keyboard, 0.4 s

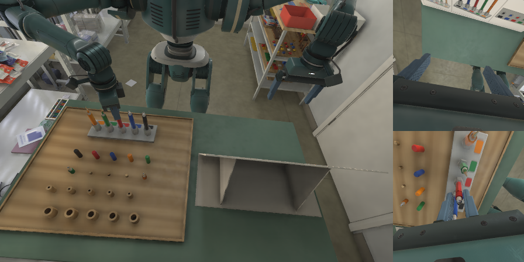R -234 495 422, -1 100 0, -38 0 92, 21. L 327 377 429, 0 100 0, -100 0 6, 110. Base. Camera 1420, 7 80 59, 100 -9 0

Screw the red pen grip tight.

R> q48
